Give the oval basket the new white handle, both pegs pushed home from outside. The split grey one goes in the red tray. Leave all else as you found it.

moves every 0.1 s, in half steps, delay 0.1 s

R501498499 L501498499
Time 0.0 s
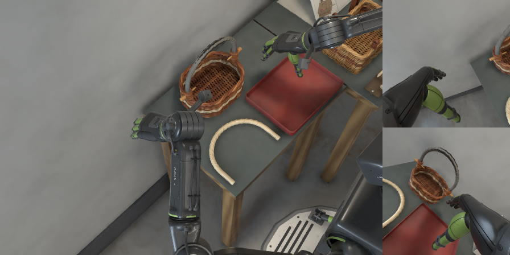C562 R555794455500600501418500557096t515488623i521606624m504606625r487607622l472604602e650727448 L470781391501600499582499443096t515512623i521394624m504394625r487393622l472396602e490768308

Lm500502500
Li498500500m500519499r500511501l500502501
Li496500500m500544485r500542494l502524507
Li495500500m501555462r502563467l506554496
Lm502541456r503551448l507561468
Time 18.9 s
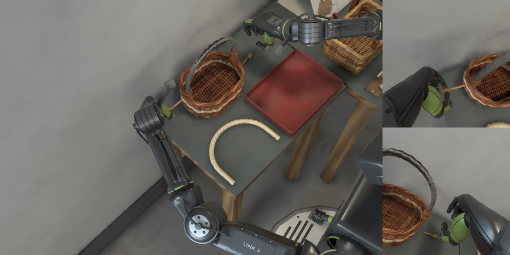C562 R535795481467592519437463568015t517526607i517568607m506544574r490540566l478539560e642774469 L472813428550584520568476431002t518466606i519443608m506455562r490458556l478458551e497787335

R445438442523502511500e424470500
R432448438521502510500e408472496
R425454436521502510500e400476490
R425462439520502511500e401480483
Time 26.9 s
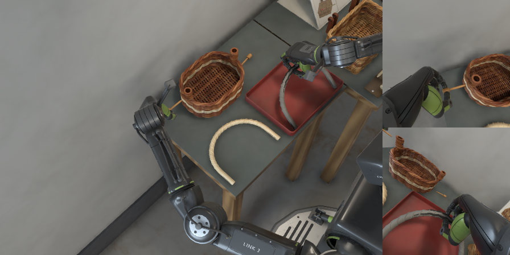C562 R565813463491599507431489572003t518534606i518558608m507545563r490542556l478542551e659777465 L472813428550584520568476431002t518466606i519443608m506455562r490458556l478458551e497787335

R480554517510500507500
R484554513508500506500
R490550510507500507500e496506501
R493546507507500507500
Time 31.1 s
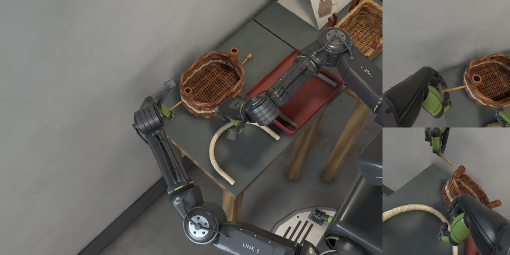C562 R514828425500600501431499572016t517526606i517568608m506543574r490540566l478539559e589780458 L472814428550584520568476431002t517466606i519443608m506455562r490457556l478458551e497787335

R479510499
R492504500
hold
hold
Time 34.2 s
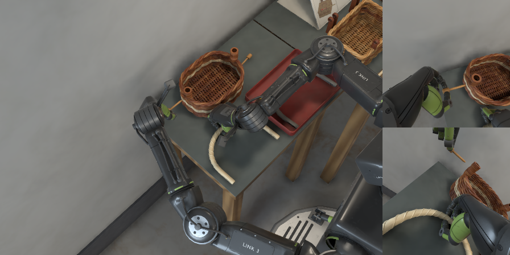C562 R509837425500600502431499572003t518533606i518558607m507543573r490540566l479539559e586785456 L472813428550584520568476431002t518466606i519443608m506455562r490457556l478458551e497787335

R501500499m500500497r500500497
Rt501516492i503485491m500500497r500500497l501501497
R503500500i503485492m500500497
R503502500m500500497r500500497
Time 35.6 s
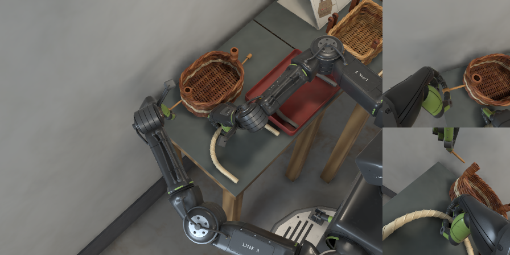C562 R509836425500600501431499572002t517535606i519558607m507544563r490541556l478541551e586785456 L472814428550584520568476431002t518466606i519443608m506455562r490457556l478458551e497787335

R507446499511500511500
R513434499518502518500
R518426499525500525500e506460503
R521420499533500530500
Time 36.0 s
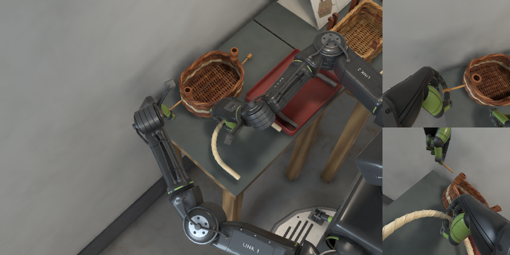C562 R511825425491599510431487571002t517535606i519558607m507545563r490543556l478542551e587780457 L472813428550584520568476431002t518466606i519443608m506455562r490457556l478458551e497787335

R521416501534500531500
R518414507534500534500
R517416514535500533500
R514416523535500533500e517462506
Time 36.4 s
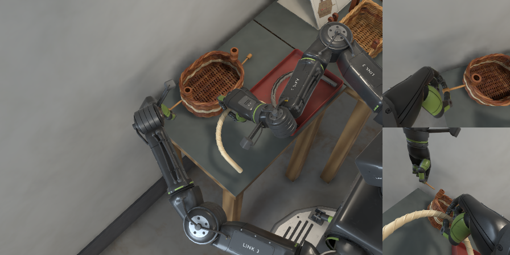C562 R514806426468589533438454564002t517535606i519558607m507545563r490543556l478542551e589772457 L472813428550584520568476431002t518466606i519443608m506455562r490457556l478458551e497788335

R511416528534500534500e524462510
R507418533534500534500e527466510
R503420537535500533500e530472510
R496424547535500533500e534480511
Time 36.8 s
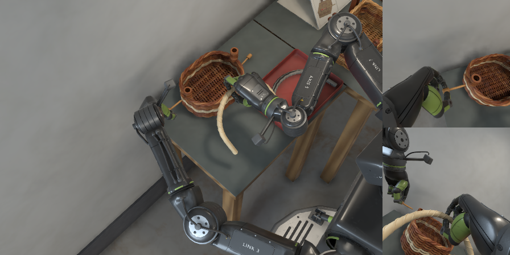C562 R515788433448566554454425548002t517535606i519558607m507545563r490543556l478542551e594764459 L472813428550584520568476431002t518466606i519443608m506455562r490457556l478458551e497787335

R487430555534500534500e535484513
R477438565534500534500
R470444572534500534500
R466454571531500531500e514508508
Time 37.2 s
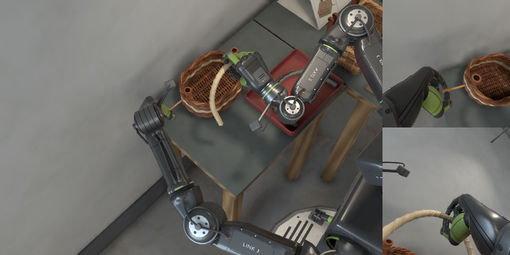C562 R512771446435536567475407525002t517535606i519558607m507545563r490543556l478542551e601760462 L472813428550584520568476431002t518466606i519443608m506455562r490457556l478458551e497787335

R465464564528500528500e499508501
R467474549524500524500
R472486537517498517500
R480492523511498511500
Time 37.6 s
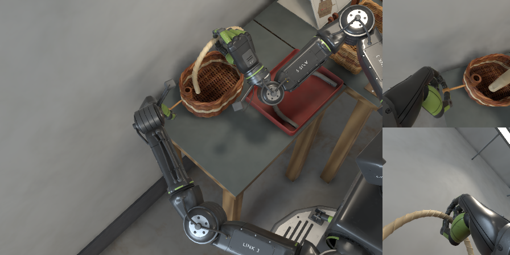C562 R504763460431507572495400504002t517535606i519558607m507545563r490543556l478542551e602762463 L472814428550584520568476431002t518466606i519443608m506455562r490457556l478458551e497787335

R489494511507500507500
R496496504
hold
hold
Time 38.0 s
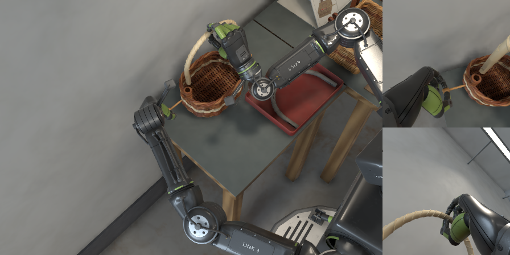C562 R501761464431499572501400499002t517535606i519558607m507545563r490543556l478542551e600764462 L472813428550584520568476431002t518466606i519443608m506455562r490457556l478458551e497787335

hold
hold
hold
hold
R501498496
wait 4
R501500499499500501500
R503504497497500503500
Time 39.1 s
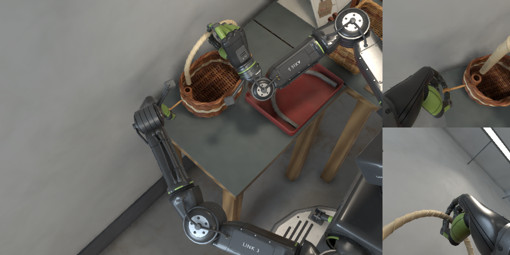C562 R501762464431499572501400499002t517535606i519558607m507545563r490543556l478542551e600764462 L472813428550584520568476431002t518466606i519443608m506455562r490457556l478458551e497787335

R503506497497500503500
R503506497497500503500
R503508497496500501500
R503508497496500501500
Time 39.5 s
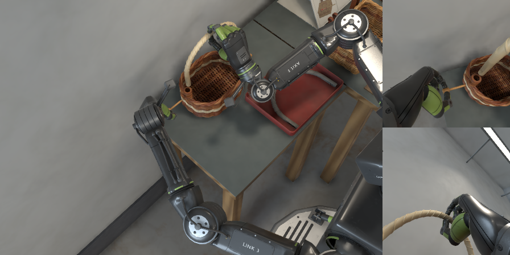C562 R501763464431499572503400501002t517535606i519558607m507545563r490543556l478542551e600766462 L472813428550584520568476431002t518466606i519443608m506455562r490457556l478458551e497787335

R503508497497500503500e490504496 Lt500494497i501505498
R503508497497500503500t503515492i503484490
R503506497496500501500
R503506497496502501500
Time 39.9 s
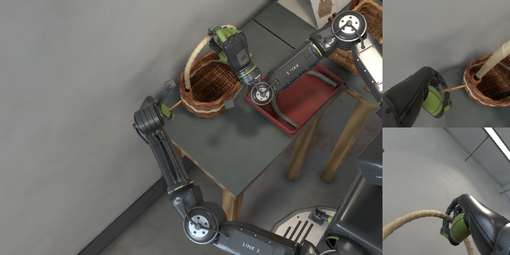C562 R502766464431500572504400504002t517535606i519558607m507545563r490543556l478542551e599767462 L472814428550584520568476431002t517466606i519443608m506455562r490457556l478458551e497787335

R503508497497502503500
R503508497
R501508499
R501508499
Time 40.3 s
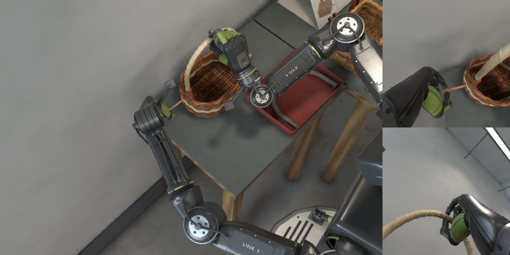C562 R502768463431501573505400506002t518535606i519557607m507545563r490543556l478542551e598768462 L472813428550584520568476431002t517466606i519443608m506455562r490457556l478458551e497787335

R501508499
R501508499
R501508499
R501508499
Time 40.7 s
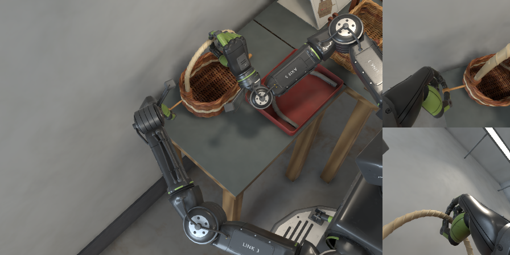C562 R502770463431501573505400506002t518535606i519557607m507545563r490543556l478542551e598770462 L472813428550584520568476431002t517466606i519443608m506455562r490457556l478458551e497787335

R500508497
R501508496
R503508497
R501508499e494500497
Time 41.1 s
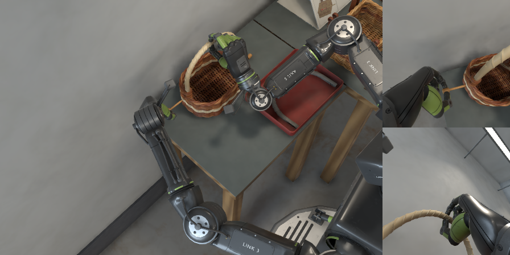C562 R502773463431501573506400506002t518535606i519557607m507545563r490543556l478542551e597771462 L472813428550584520568476431002t517466606i519443608m506455562r490457556l478458551e497787335

R501508499
R500508497
R501508499
R501508499
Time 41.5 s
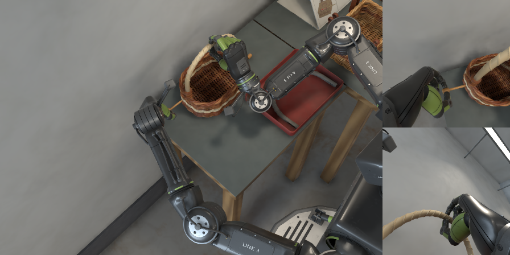C562 R502775463431501573505400506002t518535606i519557607m507545563r490543556l478542551e596772462 L472813428550584520568476431002t517466606i519443608m506455562r490457556l478458551e497787335

R501508499
R500508497
R501504499
R501498499
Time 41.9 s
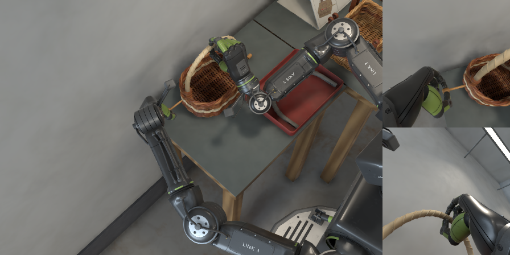C562 R502777463431500573506400506002t518535606i519558607m507545563r490543556l478542551e596773462 L472813428550584520568476431002t517466606i519443608m506455562r490457556l478458551e497787335

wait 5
Rt503514493i502486491
Rt501506497i501493496
Rt500499500i499500500
Rt500497501i500502500
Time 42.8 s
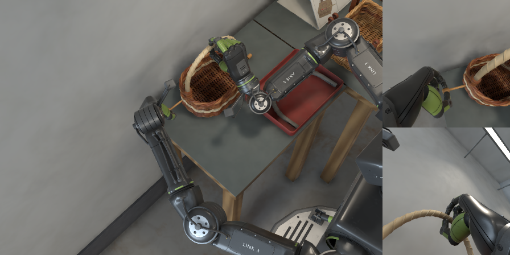C562 R502777463431501573505400506002t518535606i520558607m507545563r490543556l478542551e596773462 L472813428550584520568476431002t517466606i519443608m506455562r490457556l478458551e497787335

Rt500495501i500504500
Rt499493500i499507499m500499504r500499502l500499501
Rt499495501i498508500m500498507r500498506l501498505
Rt500498500i499504500m500498508r500499504l500498504
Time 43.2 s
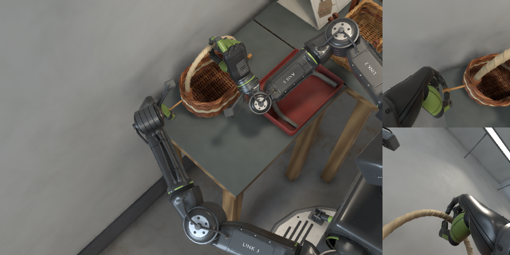C562 R502777463431501573505400506010t518529607i519563607m507545564r490543556l478542551e596773462 L472813428550584520568476431002t517466606i519443608m506455562r490457556l478458551e497787335

Rm500500506r500497504l501498504
Ri500499500m499500504r500498504l500499504
hold
Rm500500502l500501503
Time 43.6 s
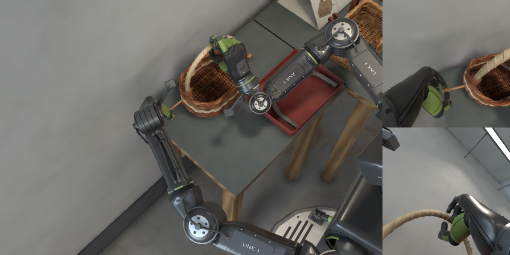C562 R502777463431501573505400506013t518527607i518567607m506543572r490540562l478539556e596773462 L472813428550584520568476431002t517466606i519443608m506455562r490457556l478458551e497787335

Rr500500502l501500502
hold
Rr500501501
Rr500501501
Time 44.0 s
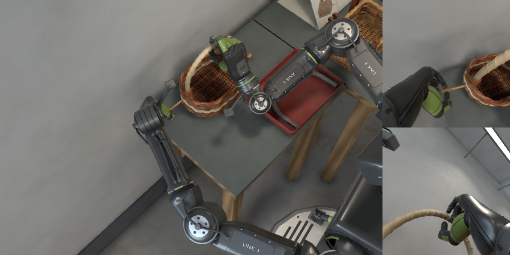C562 R502777463431501573505400506013t518527607i518566608m506543574r490539565l479539560e596773462 L472813428550584520568476431002t517466606i519443608m506455562r490457556l478458551e497787335

R504496493 L503498500
R508496489 L504496501499496501500
R520498483 L507496504496494501500
R533500476499498499500 L511496508494492503500
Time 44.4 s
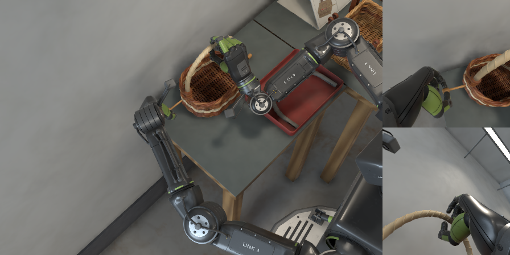C562 R503777462431501573505400506013t518527607i518566608m506543574r490540566l479539560e596773462 L472813429550584520569476432002t517466606i519443608m506455562r490457556l478458551e498787335

R545502477493498493500e537512517 L513496513494492503500
R559504489486496489500 L514494514496494501500
R571510508479496482500 L514496511496496501500
R578512527473494476500 L513496510499498501500
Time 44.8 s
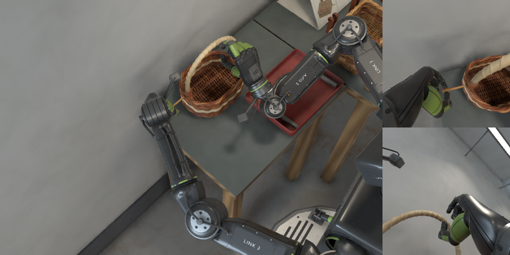C562 R512778459430508571500401512013t518527607i518566608m506543574r490540566l479539560e604775465 L474813431547586520573474437002t517466606i519443608m506455562r490457556l478458551e499786338

R581516538469492472500e629482524 L511500508
R583518544466490469500e640482510 L510500507t502495498
R583518547465490467500e653488497 L507498504
R581520547463490466500 L506500500
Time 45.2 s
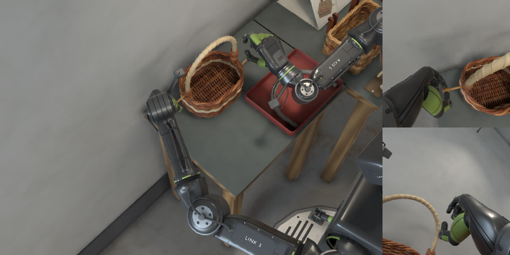C562 R529783467431538562479408533013t518527607i518566608m506543574r490540566l479539560e631772470 L477813434547586519574474437002t518466606i519443608m506455562r490457556l478458551e500785340

R569522544463490469500 L503496500
R551530545463490469500
R527544547465490467500i500501500 L500498497
R501554547466490469500
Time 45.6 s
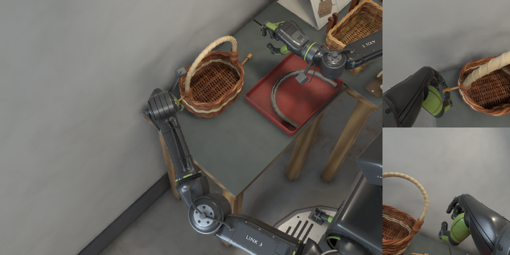C562 R545790477441568543456428554013t518527607i518566608m506543574r490540566l479539560e658773465 L477813434547586519574474438002t519466606i519443608m506455562r490457556l478458551e500785340

R484564547465492467500
R475568548465492467500
R472570548463492469500e446474514
R470572547463492469500
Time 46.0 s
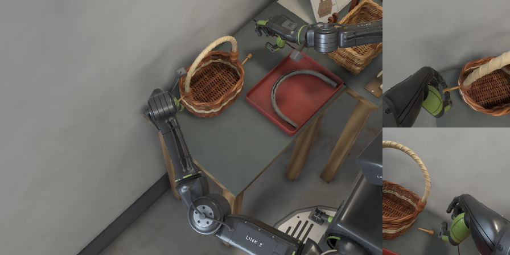C562 R543805487458589518438457565013t518527607i518567608m506543574r490540566l479539560e656772466 L477813434547586519574474437002t519466606i519443608m506455562r490457556l478458551e500786340

R472566540469492472500
R473566527473492476500
R477560514480494483500
R482550501487496487500
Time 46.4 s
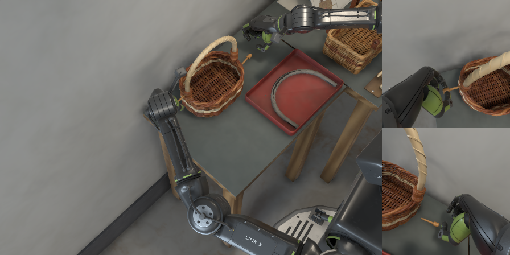C562 R538821495478597493428489568013t518527607i518567608m506543574r490540566l479539560e641768468 L477813434547586519574474437002t519466606i519443608m506455562r490457556l478458551e500786340

R489536494493498493500
R493522493497500497500
R496510493
R499502496
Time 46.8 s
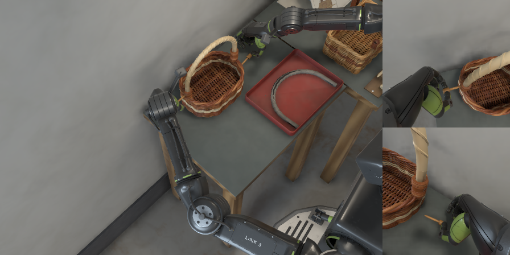C562 R535830495484598485426498567013t518527607i518567608m506543574r490540566l479539560e635769469 L477813434547586519574474437002t519466606i519443608m506455562r490457556l478458551e500786340

hold
hold
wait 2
R503500497t500502499i500499499
R504504499t500505499i500496499m500500498r500500498l500500498
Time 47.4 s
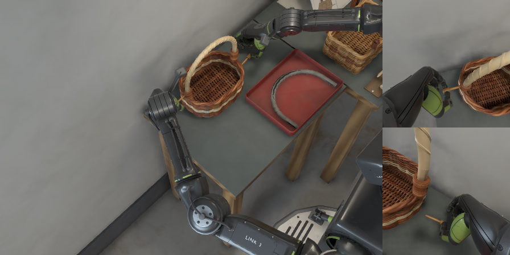C562 R534831495484598486426498567013t518527607i518567608m506543574r490540566l479539560e634769469 L477813434547586519574474437002t519466606i519443608m506455562r490457556l478458551e500786340

R506508497t500502500i500499500m499500500r499500500l500500499 Lt500495498i501505497
R506510494500498500500t500504499i500497499m500500498r500500498l500500499e497496500
R506514494t500498501i500501501m500500501r500500501l500500501e497498500
R503514497
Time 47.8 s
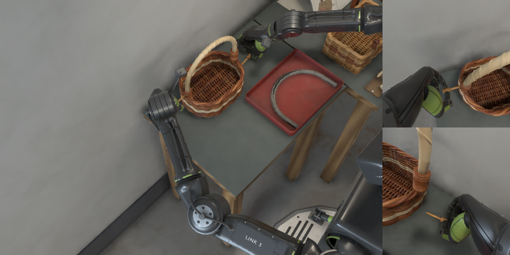C562 R536834494484598485425498566008t518531606i518565607m506543573r490540565l479539559e635770469 L477813434547586519574474437002t518466606i519444608m506455562r490457556l478458551e500786340

R503514497
R501508499
R500504497
R500502497
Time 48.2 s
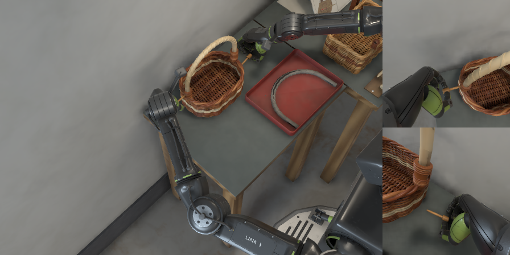C562 R536836495484598485425498566011t518529607i518566608m506543574r490540566l479539560e635770469 L477813434547586519574474437002t518466606i519444608m506455562r490457556l478458551e500786340

hold
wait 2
Rt500505500i501495500
hold
Ri500495500
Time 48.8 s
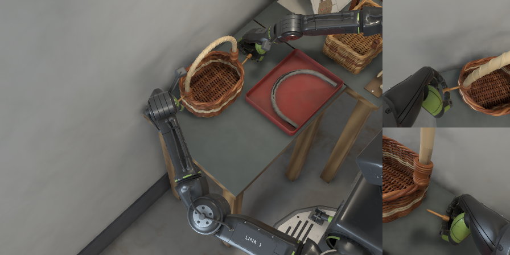C562 R536837494484598485425498566010t518529607i518565608m506543574r490540566l479539560e634771469 L477813434547586519574474437002t518466606i519444608m506455562r490457556l478458551e500786340

Ri500495500
Ri500495500
Rt500501500i501495500
R500498497t500499499i500499499
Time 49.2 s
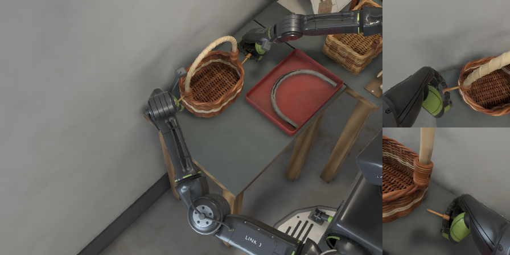C562 R536837494484598485425498566003t518533607i518559608m506543574r490540566l479539560e634771469 L477813434547586519574474437002t518466606i519444608m506455562r490457556l478458551e500786340

R500500497t500502497i500498497m500500498r500500498l500501498
Rt500504497i500497497m500500497r500500497l501500497
R500500497i501495498m500500497l501501497
Rm500500497r500500497l501501497
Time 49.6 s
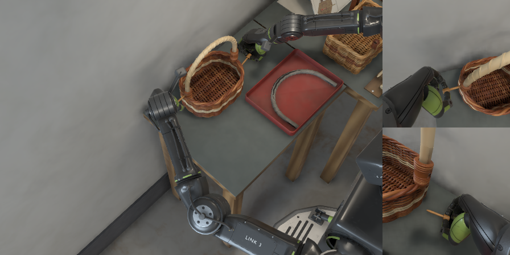C562 R536837494484598485425498566002t518534605i518558607m506543572r490540564l479539558e634771469 L477813434547586519574474437002t518466606i519444608m506455562r490457556l478458551e500786340

R500500497t501504499m500500497r500500497
Rm500500497l500500498
Rm500500497r500500497l500500498
hold
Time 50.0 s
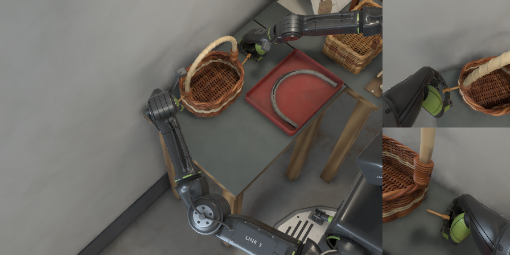C562 R536837494484598485425498566001t518534606i519557607m506544569r490540561l479540555e634771469 L477813434547586519574474437002t518466606i519444608m506455562r490457556l478458551e500786340

Rt500503499m500500497r500501497l500501498
hold
Rm500500497l500501498
Rm500501498r500501499
R500496497
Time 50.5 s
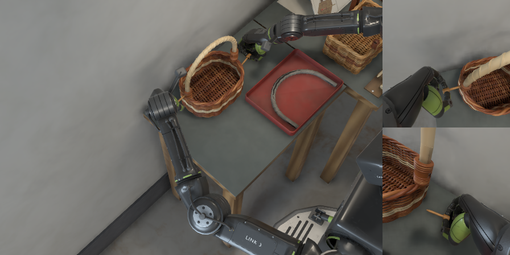C562 R536837494484598485425498566001t518534606i519557607m507544564r490541557l478541552e634771469 L477813434547586519574474437002t518466606i519444608m506455562r490457556l478458551e500786340

hold
R500492497m500501499r499501499
R501484496499500499500
R503472497494502497500
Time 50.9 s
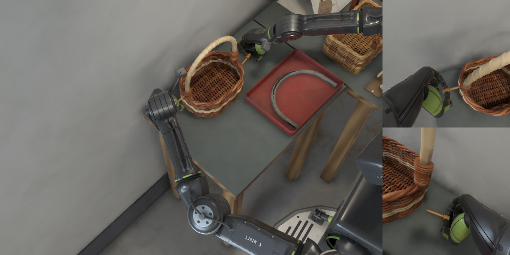C562 R536837494485598485425498566002t518534606i519557608m506545563r490542556l478542551e634771469 L477813434547586519574474437002t518466606i519444608m506455562r490457556l478458551e500786340

R506462500490504493500
R507452499486506492500
R504446496482506490500
R501444493482506490500
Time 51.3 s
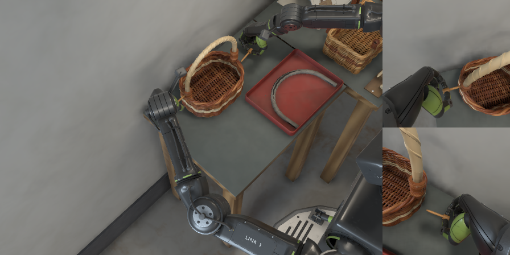C562 R537829494489597477428508569002t518534606i519557608m506545562r490542556l478542551e634768469 L477813434547586519574474437002t518466606i519444608m506455562r490457556l478458551e500786340

R497444492483504492500
R494450492486504492500
R493456493489504494500e476478496
R493466493493502496500
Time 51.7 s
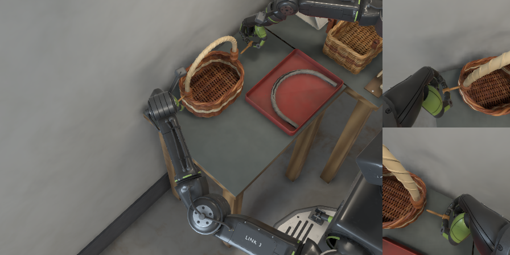C562 R536818492494594466431521570002t518534606i519557608m506545562r490542556l478542551e630765469 L477813434547586519574474437002t518466606i519444608m506455562r490457556l478458551e500786340

R497478494496502496500
R499488496
hold
hold
